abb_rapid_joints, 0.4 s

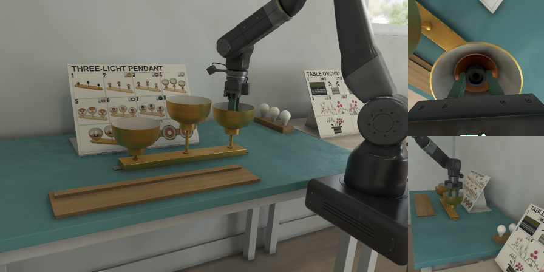R joints -29 33 93 0 54 165, 491 164 129, 0 1 -100, 69 -72 0, 40. Torso joints 379. Base. Camera -500 825 416, 84 -47 -29, -47 -88 6
MoveAbsJ [-28.8,33.2,92.8,0.3,53.7,164.9], vmax, fine, tool0;
g_MoveTo 40.3;
Set_torso [378.7];
Set_base [0.0,0.0,0.0];

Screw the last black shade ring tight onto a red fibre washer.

MoveAbsJ [-28.8,33.3,92.9,0.3,53.6,164.4], vmax, fine, tool0;
g_MoveTo 55.3;
Set_base [-0.1,0.1,0.0];
